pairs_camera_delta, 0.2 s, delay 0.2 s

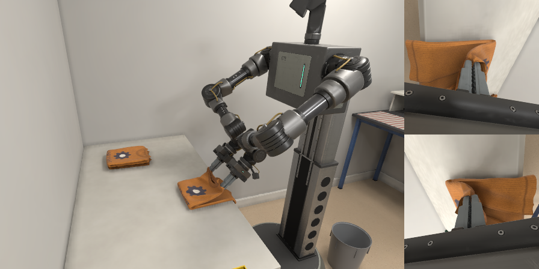R 46 175 1268, -68 73 5, 64 57 51, 3. L 97 231 1137, -69 73 5, -65 -58 -50, 3. Base. Camera 730, 2 -92 -39

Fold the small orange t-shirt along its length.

R: position x=-3 y=+2 z=+0 rotation rx=+0.1 ry=+0.1 rz=-0.2 grip=+2 | L: position x=-3 y=+2 z=+0 rotation rx=+0.1 ry=+0.1 rz=-0.2 grip=-3 | base forward=+1 left=+0 turn_left=+0.0
